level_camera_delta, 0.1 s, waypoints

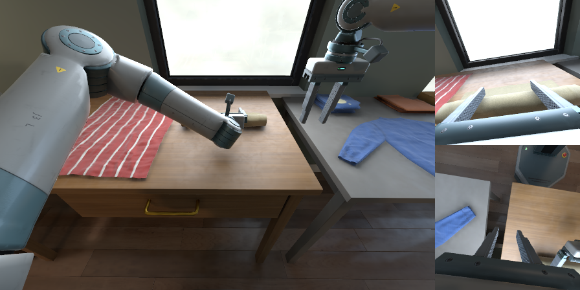R 296 264 438, 0 100 0, -100 0 0, 50. L 25 335 616, 1 26 97, 100 0 -1, 128. Base. Head 0 40. Camera 1196, 0 65 76, 100 0 0

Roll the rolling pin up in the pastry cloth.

R500500500499500501500 L500502499500500500500 B500500500 E505499
